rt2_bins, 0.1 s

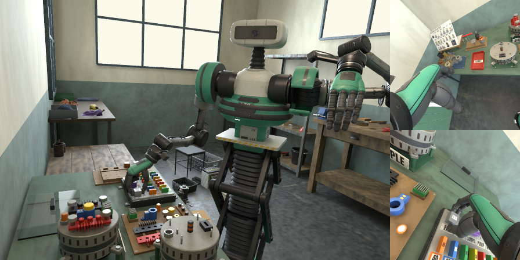R 389 -323 56, 3 1 -100, 77 -64 1, 27, tips 14 24 124, 25 65 125, 6 66 125, -10 43 56, -22 42 51. L 379 330 440, 0 0 -100, -100 0 0, 96, tips 15 12 123, 21 -106 124, 4 -106 125, -13 -107 122, -28 -104 102. Base. Camera 1162 345 554, -86 -46 -22, -49 87 6

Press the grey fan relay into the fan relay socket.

0 128 128 128 128 128 128 153 128 127 128 128 131 128 128 131 128 128 128 129 128 127 130 128 128 128 128 128 128 0 128 128 128 128 128 128 128 128 128 128 128 128 128 128 128 128 128 128
